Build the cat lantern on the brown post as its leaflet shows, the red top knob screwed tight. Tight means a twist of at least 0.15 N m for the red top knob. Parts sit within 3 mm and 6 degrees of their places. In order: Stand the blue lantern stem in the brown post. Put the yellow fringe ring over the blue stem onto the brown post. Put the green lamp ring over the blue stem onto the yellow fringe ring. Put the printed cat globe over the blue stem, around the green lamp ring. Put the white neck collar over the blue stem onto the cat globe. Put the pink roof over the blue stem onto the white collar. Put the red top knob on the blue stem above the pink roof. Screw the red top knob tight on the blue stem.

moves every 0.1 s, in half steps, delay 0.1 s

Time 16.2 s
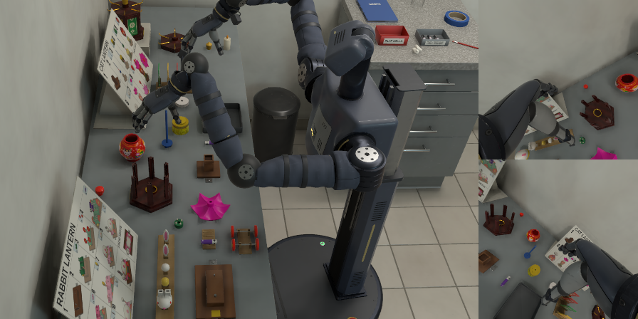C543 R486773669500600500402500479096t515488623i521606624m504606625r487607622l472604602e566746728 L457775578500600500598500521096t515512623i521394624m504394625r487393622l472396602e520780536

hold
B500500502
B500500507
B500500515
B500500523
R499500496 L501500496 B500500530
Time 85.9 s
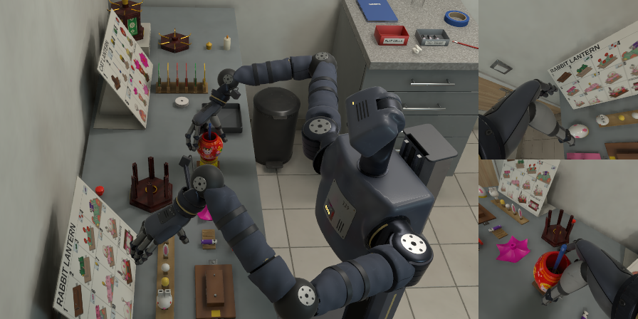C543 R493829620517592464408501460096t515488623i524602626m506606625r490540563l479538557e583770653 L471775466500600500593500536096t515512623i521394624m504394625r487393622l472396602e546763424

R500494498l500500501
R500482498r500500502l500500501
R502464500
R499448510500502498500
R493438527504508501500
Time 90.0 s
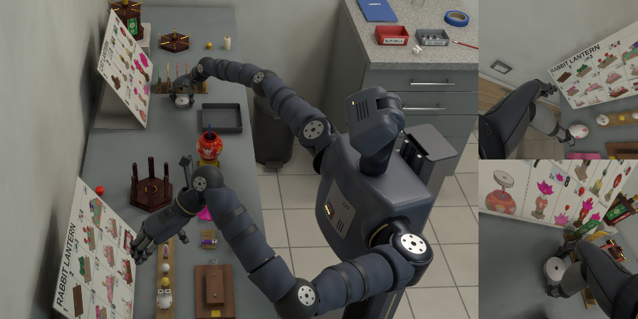C543 R464856711500600500417500555070t515505625i524590625m506590625r490540566l478539559e538784645 L471775466500600500593500536096t515512623i521394624m504394625r487393622l472396602e546763424

hold
Rt500504500i500496500m500496500
Ri500495500m500495500
Rt500505500m500495500
Rt500504500i500495500m500495500
Rt500504500i500495500m500495500
Rt500504500i500495500m500495500
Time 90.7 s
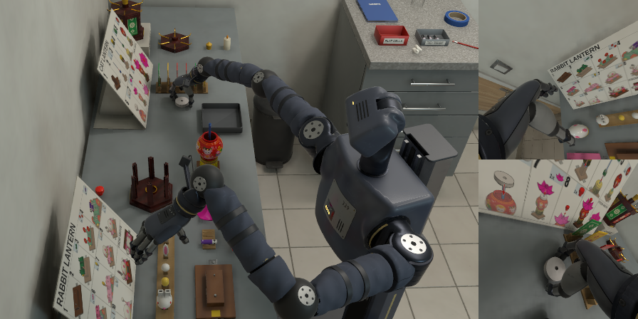C543 R464856711500600500417500555059t515509624i524584625m506583625r490540566l478539559e538784645 L471775466500600500593500536096t515512623i521394624m504394625r487393622l472396602e546763424

Rt500504500i500495500m500495500
Rt500504500i500495500m500495500
Rt500504500i500495500m500495500
Rt500504500i500495500m500495500
Rt500499500i500495500m500495500
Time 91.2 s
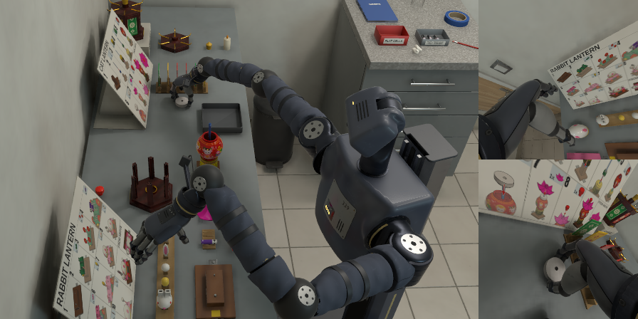C543 R464856711500600500417500555046t515515625i524576626m506575626r490540566l478539559e538784645 L471775466500600500593500536096t515512623i521394624m504394625r487393622l472396602e546763424

Rt500501500i500499500m500499500
Rt500507499i500498499m500498499r500500499
Rt501514498i499496499m500497498r500500497l501501498
Rt501517498i499494499m500494498
Rt501514498i499493499r500500497l501501497
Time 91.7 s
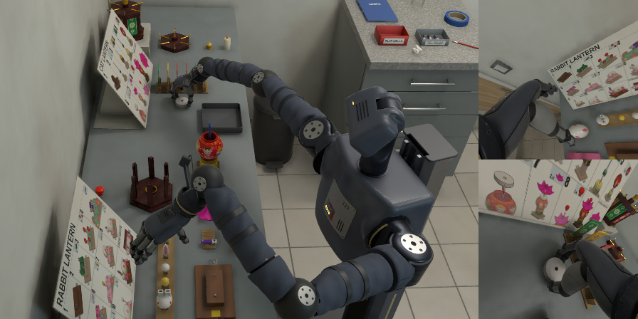C543 R464856711500600500417500555043t515516624i524575625m506574625r490540564l479539558e538784645 L471775466500600500593500536096t515512623i521394624m504394625r487393622l472396602e546763424

Rt501515498i499491499m500492498r500500497
Rr500500497l500500498
Rt500514498r500500497l500500498
Rr500500497l500500498
R500496498
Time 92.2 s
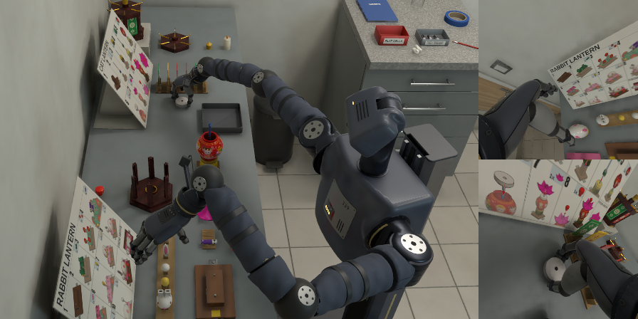C543 R464856711500600500417500555042t515516624i524575626m506573625r490540560l479540554e538784645 L471775466500600500593500536096t515512623i521394624m504394625r487393622l472396602e546763424

R501478494500498500500r500501497l500501498
R503456486500494500500
R512440468500488500500
R518432445498478500500m500493499r499501499l500501499
R525430426498472500500
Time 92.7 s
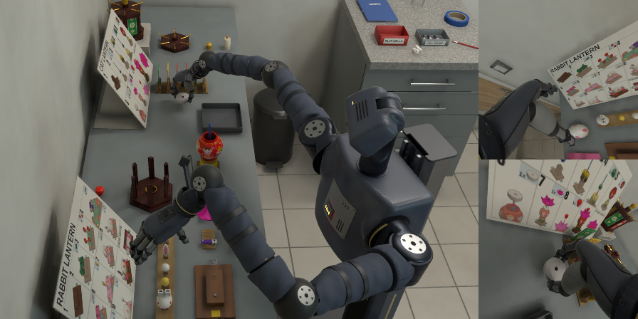C543 R466846706500600500413500549042t515516624i524574626m506573625r490541557l479541552e546777648 L471775466500600500593500536096t515512623i521394624m504394625r487393622l472396602e546763424

R528436412500468500500
R530442406500468500500m500493498r500502499e586462510
R530446405498468500500e573468504
R530448405496468499500e564472500
R531452403496468499500
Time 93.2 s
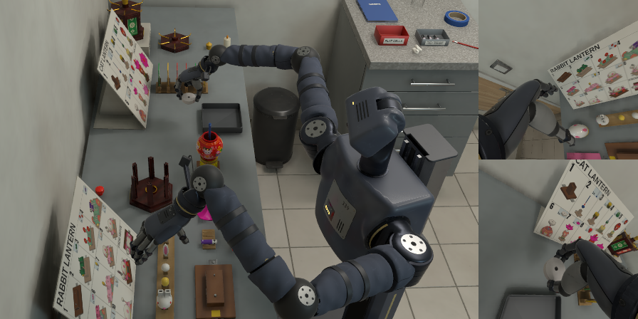C543 R473830682500600501403500522042t515516624i524574626m506573626r490543556l478542551e569765652 L471775466500600500593500536096t515512623i521394624m504394625r487393622l472396602e546763424

R531450403498468500500
R531450403498466500500
R531450403498466500500
R529450402496468499500
R529450404497468497500
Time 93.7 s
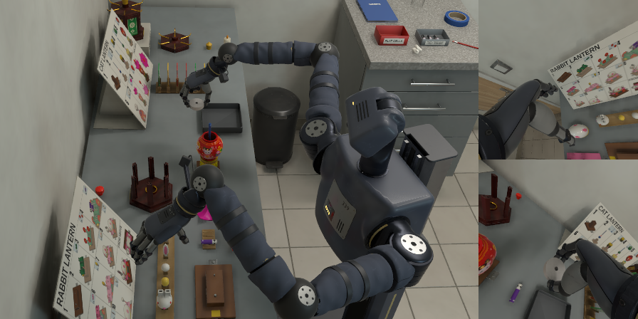C543 R482816656499600501400499492042t515516624i524574626m506573626r490543556l478542551e583759651 L471775465500600500593500536096t515512623i521394624m504394625r487393622l472396602e546763424

R530450405499468498500
R529452408498470500500
R525456418496472499500
R519466435496476499500
R514476452498484500500
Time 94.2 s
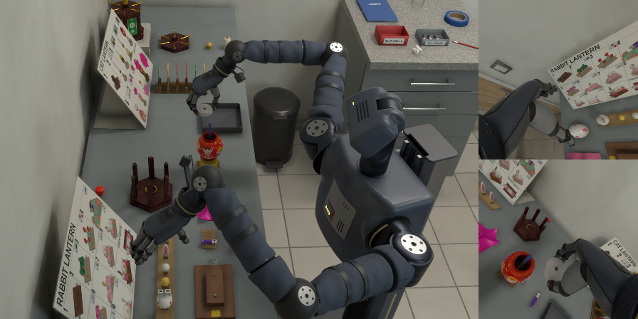C543 R489803632500600500406500466042t515516624i524574626m506573626r490543556l478542551e590758650 L471775465500600500593500536096t515512623i521394624m504394625r487393622l472396602e546763424

R509486473498492500500
hold
hold
hold
hold
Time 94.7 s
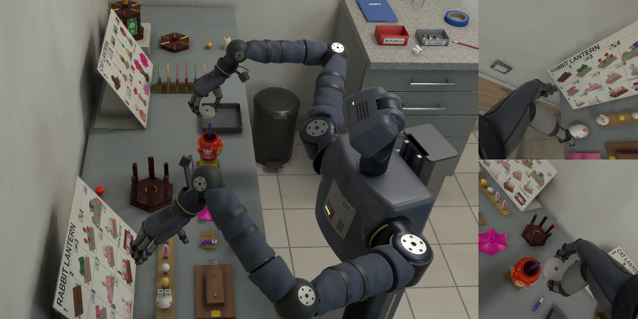C543 R491801628500600500408500461042t515516624i524574626m506573626r490543556l478542551e590758650 L471775466500600500593500536096t515512623i521394624m504394625r487393622l472396602e546763424

hold
hold
R508500475
R516500453
R517504457502498500500
R511512474
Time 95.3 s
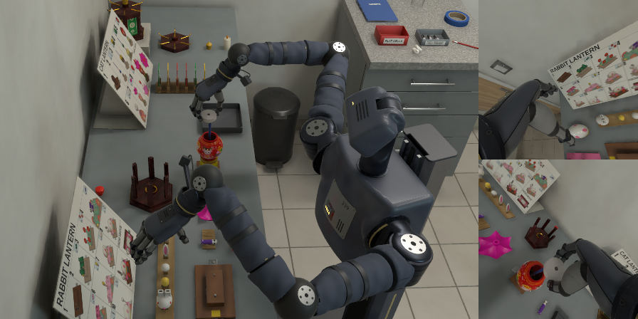C543 R493801621500600500408500461042t515516624i524574626m506573626r490543556l478542551e591757649 L471775466500600500593500536096t515512623i521394624m504394625r487393622l472396602e546763424

R505518489
R502516499
R500508502
hold
hold
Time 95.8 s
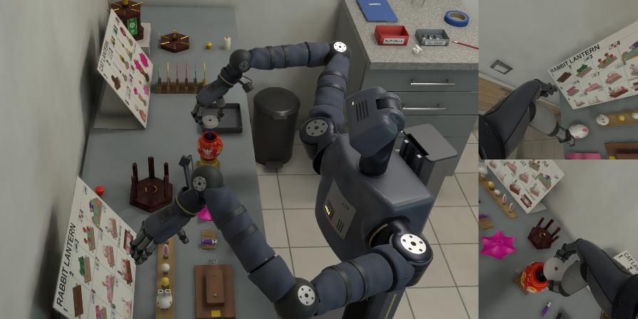C543 R494804619500600500408500460042t515516624i524574626m506573626r490543556l478542551e592757649 L471775466500600500593500536096t515512623i521394624m504394625r487393622l472396602e546763424

hold
R502520500
R502540499
R502548499
R500546498
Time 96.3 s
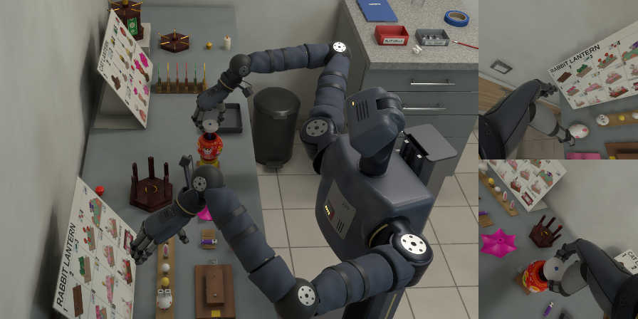C543 R494810619500600500408500460042t515516624i524574626m506573626r490543556l478542551e592757649 L471775466500600500593500536096t515512623i521394624m504394625r487393622l472396602e546763424

R500536498
R502524499
R502516500
R502512500
R500508500
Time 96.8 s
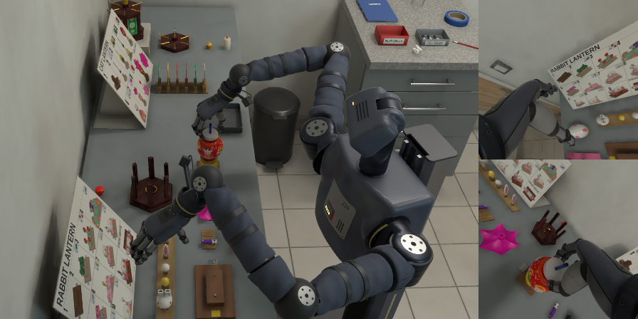C543 R494818619500600500408500460042t515516624i524574626m506573626r490543556l478542551e592758649 L471775465500600500593500536096t515512623i521394624m504394625r487393622l472396602e546763424

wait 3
Rt501508499i500496499m500497499
R500500500t501500500i500499500m500499500
R500496500t500498500i500502500m500501500
R500490500t500498500i500503500m500503500
R502474500t500497500i500504500m500504500
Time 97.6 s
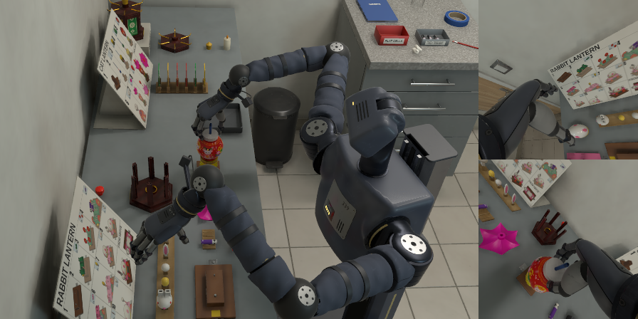C543 R494818619500600500408500460046t515514624i524576626m506574626r490543556l478542551e591758649 L471775466500600500593500536096t515512623i521394624m504394625r487393622l472396602e546763424

R501458496t500493500i500508500m500510500r500499502l500499501
R501454480500492500500t500489500i500513500m500515500r500497503l500498504
R504466460500482500500t500492500r500499505l500499503
R505500439500472500500r500499503l501499506
R506534427500466500500m501501500r500500502
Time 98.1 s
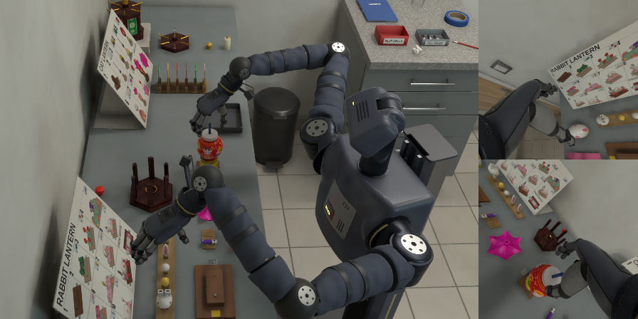C543 R495809613500600500412500452071t515504625i524590626m506590626r490541560l478540555e591758650 L471775465500600500593500536096t515512623i521394624m504394625r487393622l472396602e546763424

R505548423498462500500r500500502l501499504
R505550423498462500500r500500502
R505548423500462500500r500500502
R507548423500464500500r500500502
R507550425500464500500r500500502
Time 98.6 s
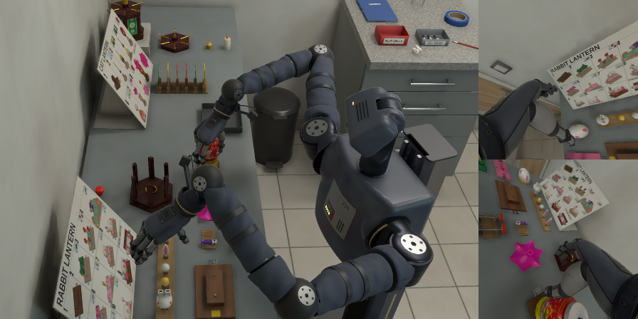C543 R496822592500600500434500424072t515503624i524591626m507590626r490541563l479539559e579762652 L471775466500600500593500536096t515512623i521394624m504394625r487393622l472396602e546763424

R506552429500464500500r500500502
R506554437500466500500
R505552448500468500500
R504544462500474500500
R503534474498482500500
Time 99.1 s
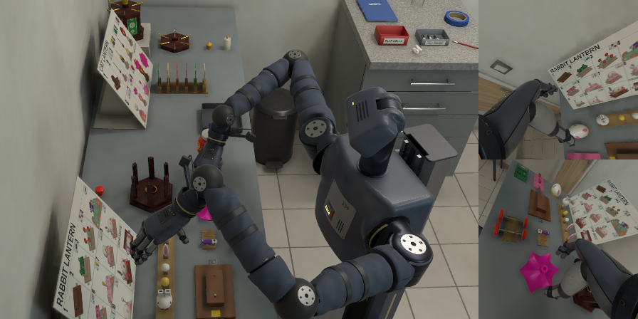C543 R498836575500600501462501408072t515503624i524591626m507590626r490541565l479539559e561768652 L471775465500600500593500536096t515512623i521394624m504394625r487393622l472396602e546763424

R502518486
R501506496500498502500
hold
hold
hold
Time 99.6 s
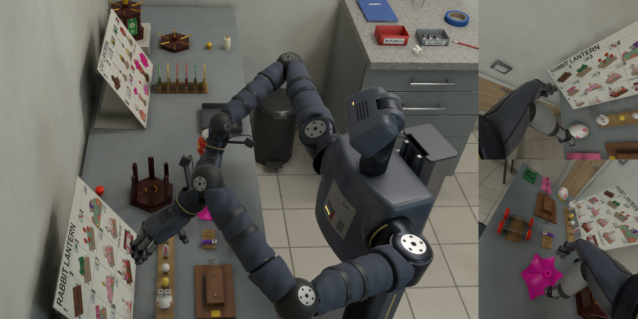C543 R498839573500600500467500406072t515503624i524591626m507590626r490541565l479539559e557771651 L471775466500600500593500536096t515512623i521394624m504394625r487393622l472396602e546763424

R500526502t500504500i500496500m500496500
R499552504500502498500t500512500i500489500m500488500
R500554502i500489500m500488500
R500540500t500511500i500489500m500488500
R500522500t500508500i500495500m500494500
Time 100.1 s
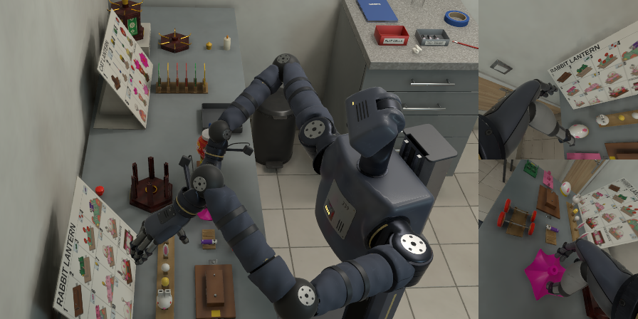C543 R498849573501600500466501406050t515514625i524580626m507579626r490541565l479539559e554772651 L471775466500600500593500536096t515512623i521394624m504394625r487393622l472396602e546763424

Rt500502500i500495500m500496500
R502500500t500502500
R502500500t500502499i499497499m500497499
Rt500502500i500499500m500500499
Rm500501500
Rt500503500i500497500m500496500
Rt500505500i500495500m500496500
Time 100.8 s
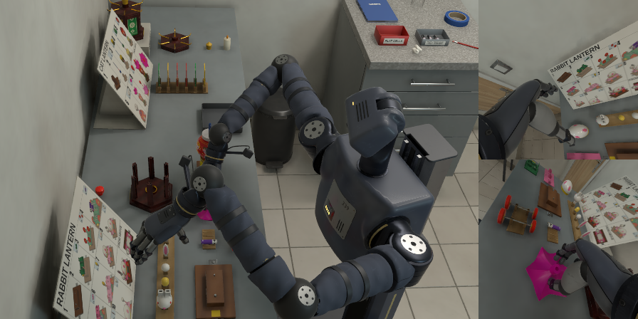C543 R498851573500600500466500406038t515520624i524573625m507573625r490541565l479539559e553772650 L471775466500600500593500536096t515512623i521394624m504394625r487393622l472396602e546763424

Ri500495500m500495500
Rt500504500i500495500m500496500
Rt499504500i500495500m500496500
Rt499504500i500495500m500495500
Rt500504500i500495500m500495500
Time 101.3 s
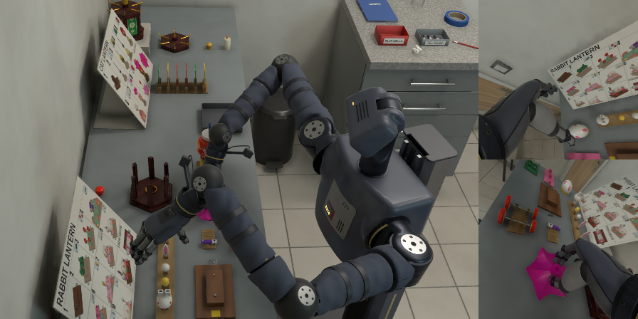C543 R498851573500600500466500406025t515526624i524566625m507566625r490541565l479539559e553772650 L471775466500600500593500536096t515512623i521394624m504394625r487393622l472396602e546763424

Rt500504500i500495500m500495500
Rt500504500i500495500m500495500
Rt500499500i500494500m499500500
Rt500503499i500499499m500499499
Rt501508498i499498499m500497499r500500499l500500499
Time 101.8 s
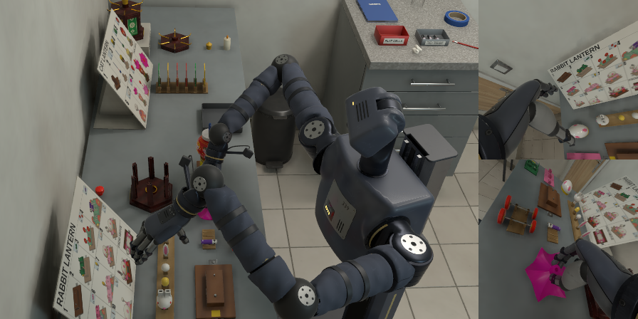C543 R498851573500600500466500406016t515528625i524559626m506561625r490541565l479539559e553772650 L471775465500600500593500536096t515512623i521394624m504394625r487393622l472396602e546763424

Rt501511497m500496498r500500497l500500497
Rt501508498i499497499m500497499l501500497
Ri499496498m500496498r500500497
Rr500500497l501501498
R500496500i499496499l500500498
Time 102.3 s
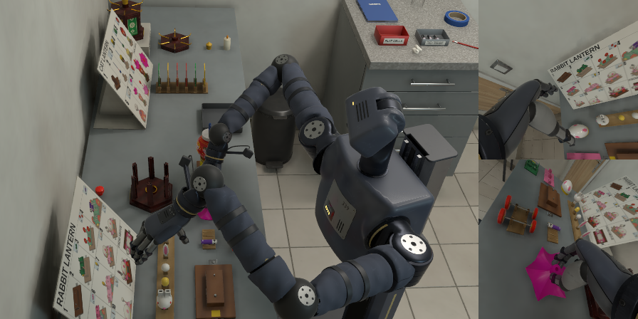C543 R498851573500600500466500406014t515531624i524560625m506561625r490541562l479539557e553772650 L471775465500600500593500536096t515512623i521394624m504394625r487393622l472396602e546763424

R500480502r500500497l500500498
R499458504l500500498
R498436510t500508498r500501497l500501498
R494420517l500501498
R492410523e532496506
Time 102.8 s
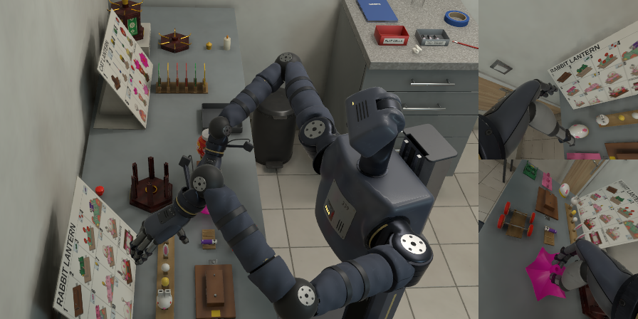C543 R497842575500600500466500406014t515531624i524560625m507560625r490541558l479540553e556770651 L471775465500600500593500536096t515512623i521394624m504394625r487393622l472396602e546763424

R489404526t501509498r499501499l500501499
R489402526t501510497i499495498m499495498
R491404527t501511497l500501499
R488404530500498500500r500501499
R487406536
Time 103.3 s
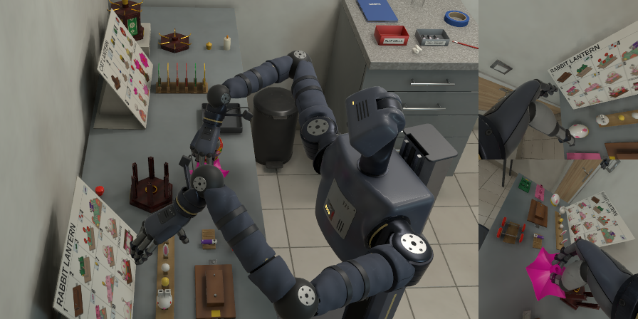C543 R495816581500600500466500406014t515531624i524560625m506560625r490542557l478541551e563769652 L471775466500600500593500536096t515512623i521394624m504394625r487393622l472396602e546763424

R484412546
R479422557
R474438572
R469456583
R467476591
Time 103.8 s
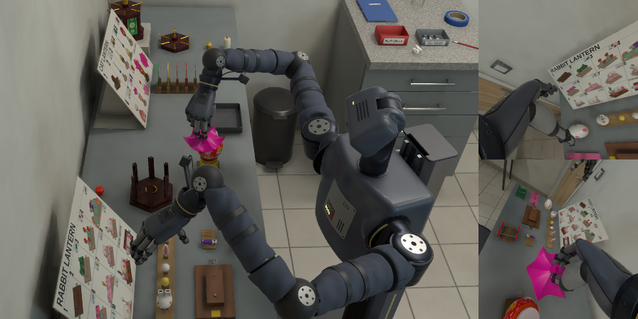C543 R490794596500600500467500406013t515532624i524560625m506560625r490543556l478541551e562770652 L471775465500600500593500536096t515512623i521394624m504394625r487393622l472396602e546763424

R468494593
R470506587
R472512578
R479520557
R487526534
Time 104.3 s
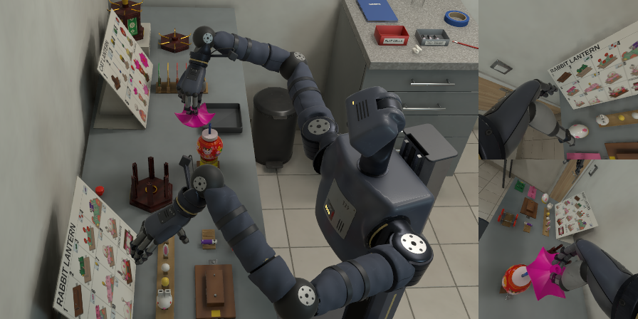C543 R481792619500600500467500406013t515532624i524560625m506560625r490543556l478541551e559771652 L471775466500600500593500536096t515512623i521394624m504394625r487393622l472396602e546763424

R494518515
Rt500510497
hold
R500498500
hold
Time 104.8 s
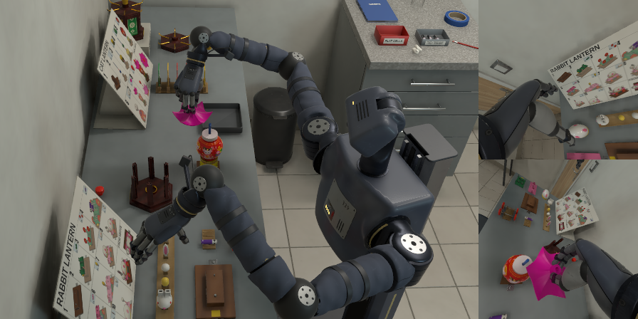C543 R480796624500600500467500406013t515532624i524560625m506560625r490543556l478541551e559771652 L471775465500600500593500536096t515512623i521394624m504394625r487393622l472396602e546763424

hold
hold
R528498488500498502500e528502505
R555498479500496502500
R568498476500496502500
R564500477500496502500
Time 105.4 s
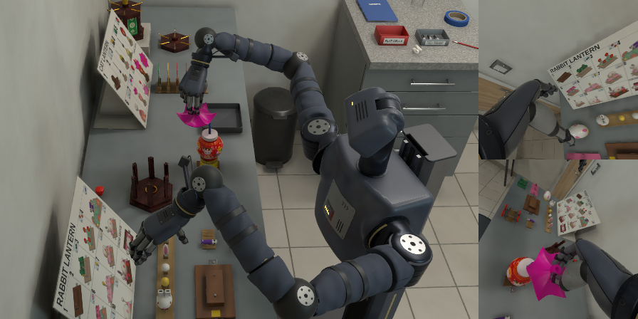C543 R485796622499600500468500405013t515532624i524560625m506560625r490543556l478541551e564770653 L471775466500600500593500536096t515512623i521394624m504394625r487393622l472396602e546763424

R541510486500496500500
R516520494
R502522499
R500516500
R500508500
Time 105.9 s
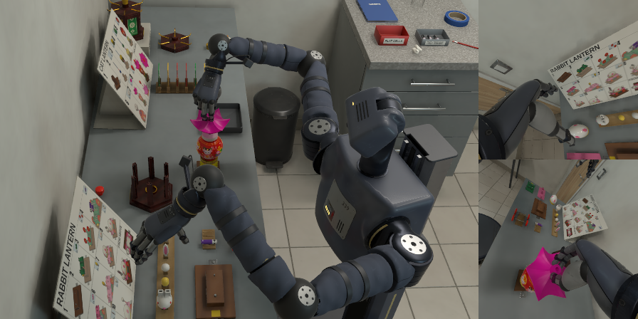C543 R494799619499600500471500404013t515532624i524560625m506560625r490543556l478541551e574769653 L471775466500600500593500536096t515512623i521394624m504394625r487393622l472396602e546763424

hold
hold
hold
R500516500
R502534500
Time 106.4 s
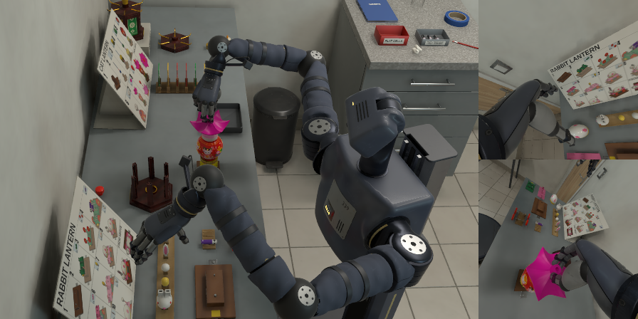C543 R494800619499600500471500404013t515532624i524560625m506560625r490543556l478541551e574769653 L471775466500600500593500536096t515512623i521394624m504394625r487393622l472396602e546763424

R502538500
R502532500
R500522500
R500516498
hold
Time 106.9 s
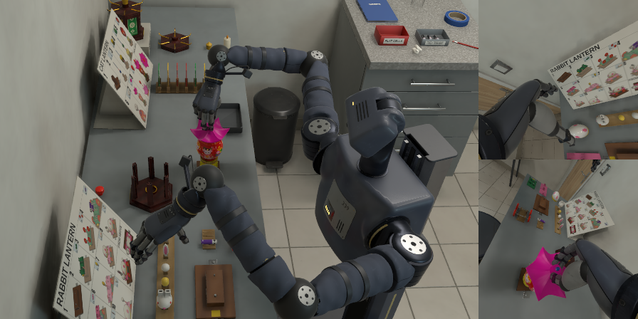C543 R494809619499600500471500404013t515532624i524560625m506560625r490543556l478541551e576769653 L471775466500600500593500536096t515512623i521394624m504394625r487393622l472396602e546763424

hold
hold
Rt499507498i500496499m500496498
Rt500502500i500499500m500499500
R500498500t500499500i500501500m500501500
Rt500498500i499502500m500502500
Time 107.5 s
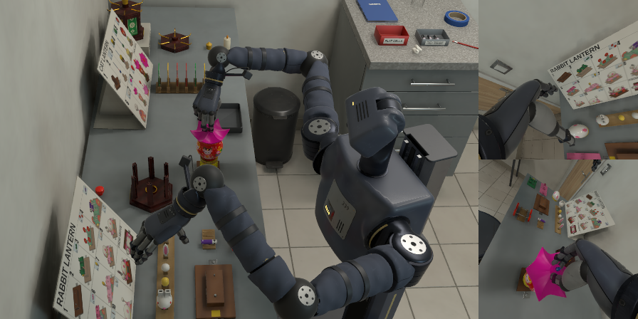C543 R494809619499600500471500404014t514531624i524560625m506561625r490543556l478541551e576769653 L471775466500600500593500536096t515512623i521394624m504394625r487393622l472396602e546763424

Rt500497500i500504500m500503500
Rt500496500i500505500m500504500
Rt501489500i500513500m500512500r500500503l500500503
Rt501491500r500499504l500499503
Rr500498507l501498506
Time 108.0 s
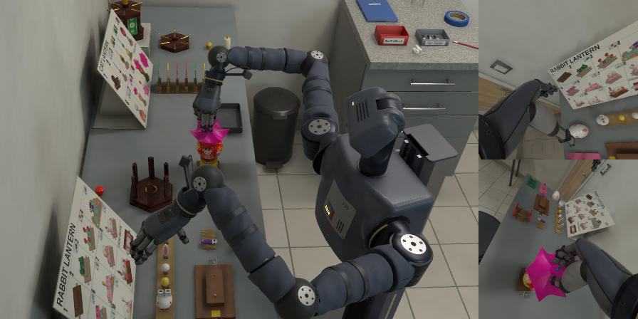C543 R494809619499600500471500404027t514525624i524567625m506567625r490543557l478541552e576769653 L471775466500600500593500536096t515512623i521394624m504394625r487393622l472396602e546763424

Rm501503500l500499503
Rt500499500r500500503l500500503
Rr500500502l500500502
Rr500500502
R500496500
R500492500r500499501l501500501
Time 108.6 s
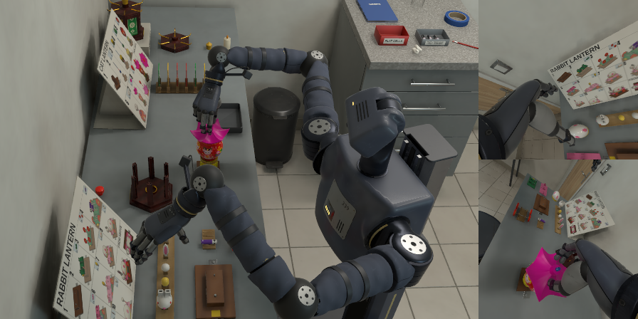C543 R494809619499600500471500404042t515519624i523575625m507575625r490541564l478540558e576769653 L471775466500600500593500536096t515512623i521394624m504394625r487393622l472396602e546763424

R498476500r500499501
R489462495500502500500
R463466484500504500500l500499501
R436480475500506500500
R415498468500510500500
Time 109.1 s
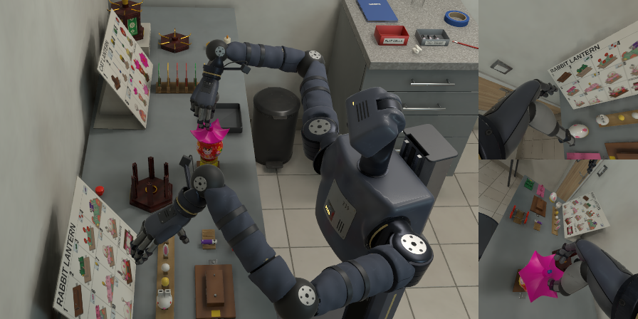C543 R491803617499600500469500405042t515518624i523575625m507575625r490540566l479539559e571769653 L471775466500600500593500536096t515512623i521394624m504394625r487393622l472396602e546763424

R406510464500510500500
R405512461500510500500
R404512463500510500500
R406512464500512502500
R404512463501512502500
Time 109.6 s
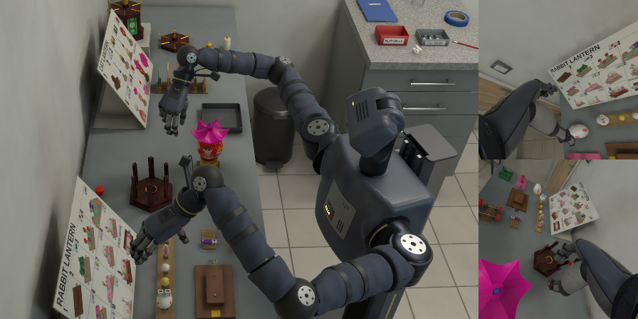C543 R466804608500600500461500408042t515518624i523575625m507575625r490540566l479539560e547775649 L471775466500600500593500536096t515512623i521394624m504394625r487393622l472396602e546763424

R404512463502510500500
R405512461500510500500e414514449
R405512461501510502500e422508443
R404510463501512502500
R406516464501512502500
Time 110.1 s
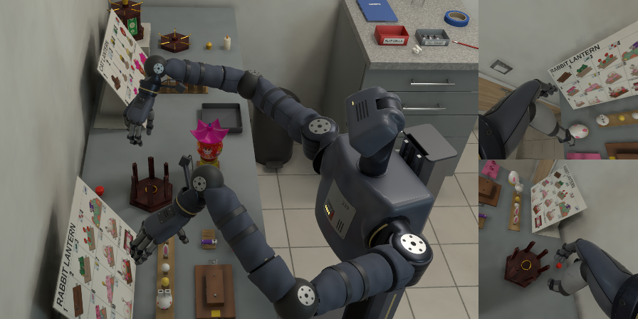C543 R440808598500600500452500412042t515518624i523575625m507575625r490540566l479539560e523780635 L471775466500600500593500536096t515512623i521394624m504394625r487393622l472396602e546763424

R406522466501510502500
R413538468501512502500
R423556470500512502500
R439574478501512502500
R454586486501512502500
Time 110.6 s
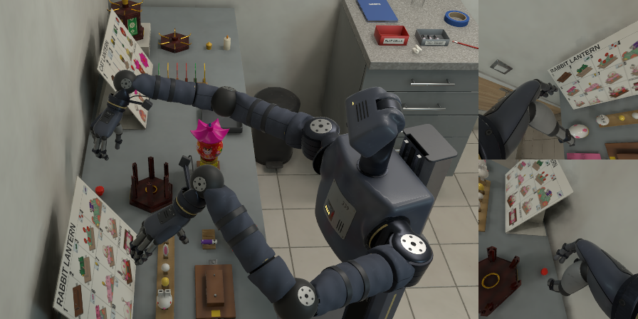C543 R416817588500600499443499418042t515518624i523575625m507575625r490540566l479539560e505782614 L471775465500600500593500536096t515512623i521394624m504394625r487393622l472396602e546763424

R465588491501510502500
R473580493502508500500
R481564495502508500500
R487546495500506502500
R494524499
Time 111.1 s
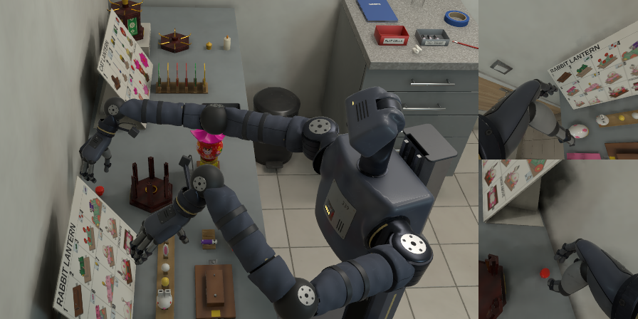C543 R407838585500600500436500423042t515518624i523575625m507575625r490540566l479539560e499788600 L471775465500600500593500536096t515512623i521394624m504394625r487393622l472396602e546763424

hold
hold
hold
R500500500
hold
hold
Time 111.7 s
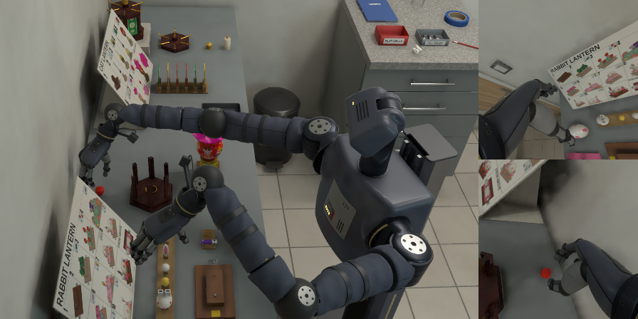C543 R407841585500600499435499424042t515518624i523575625m507575625r490540566l479539560e498789598 L471775465500600500593500536096t515512623i521394624m504394625r487393622l472396602e546763424

hold
R500518500500506500500
R500538500502510499500
R500548502502510499500
R499544498500506500500
R500538498
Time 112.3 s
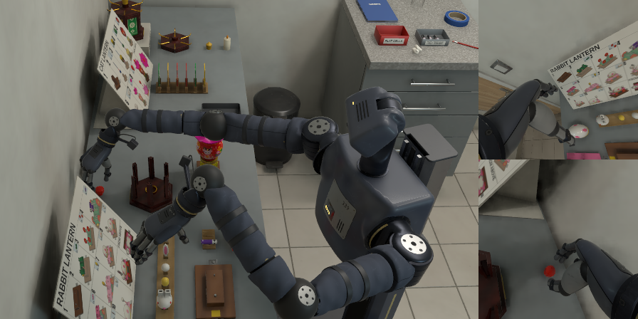C543 R406848585500600501431501428042t515518624i523575625m507575625r490540566l479539560e499793598 L471775466500600500593500536096t515512623i521394624m504394625r487393622l472396602e546763424

R500526500
R502514500
hold
hold
hold
